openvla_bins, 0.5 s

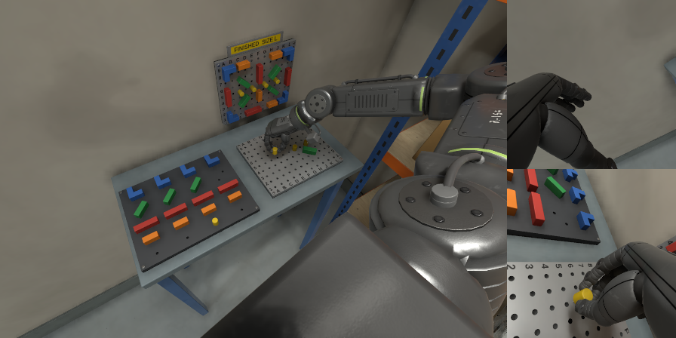R 64 -58 703, 0 60 80, -97 -20 15, 6, tips 13 30 104, 20 51 105, 4 46 105, -8 36 47, -18 35 43. L -426 77 282, 0 60 80, 62 62 -47, 81, tips 13 10 103, 18 -89 104, 3 -90 105, -11 -90 102, -24 -88 86. Base. Head -38 53. Camera 1481, 0 -60 -80

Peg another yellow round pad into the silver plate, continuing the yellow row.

143 129 153 128 128 128 0 126 128 128 128 128 128 128 128 128 128 128 128 128 128 128 128 128 128 128 128 128 255 128 128 128 128 128 128 128 128 128 128 128 128 128 128 128 128 128 128 128 128
